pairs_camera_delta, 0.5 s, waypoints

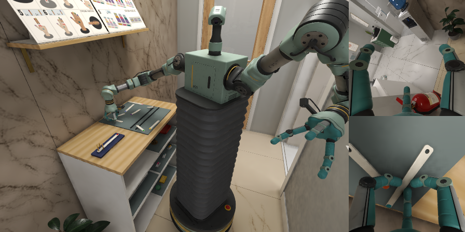R -471 36 1377, 0 86 51, -39 47 -79, 17, tips 0 -20 132, 14 9 131, -11 8 132. L 354 96 499, -78 60 -19, -37 -19 91, 142, tips 0 82 147, 71 -41 147, -71 -41 147. Base. Camera 732, -1 -86 -51

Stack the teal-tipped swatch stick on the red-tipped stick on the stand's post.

R: position x=+0 y=-16 z=-10 rotation rx=+0.0 ry=+0.0 rz=+0.0 grip=-16 thumb thumb_x=+0 thumb_y=+3 thumb_z=-1 index index_x=-2 index_y=-2 index_z=+0 middle middle_x=+2 middle_y=-4 middle_z=-2 | L: position x=+0 y=+0 z=+0 rotation rx=+0.1 ry=+0.0 rz=+0.0 | base forward=+0 left=+0 turn_left=+0.0
